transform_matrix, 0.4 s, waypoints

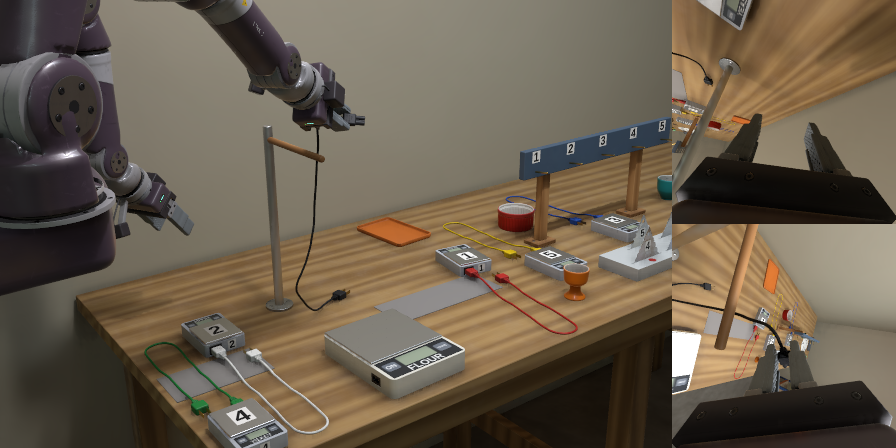R 620 91 407, 76 38 -53, 38 40 84, 19. L 410 366 189, 60 30 -74, -45 90 0, 60. Base. Camera -133 -1009 698, 52 78 -34, 82 -57 -4
right matrix: -0.528 0.378 0.761 0.620 0.835 0.398 0.381 0.091 -0.158 0.836 -0.526 0.407; gripper: 0.019
left matrix: -0.662 -0.446 0.602 0.410 -0.333 0.895 0.296 0.366 -0.671 -0.005 -0.741 0.189; gripper: 0.060
base: 0.000 0.000 0.000

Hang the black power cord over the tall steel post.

right matrix: -0.549 0.423 0.721 0.549 0.834 0.335 0.438 0.104 -0.056 0.842 -0.537 0.397; gripper: 0.000
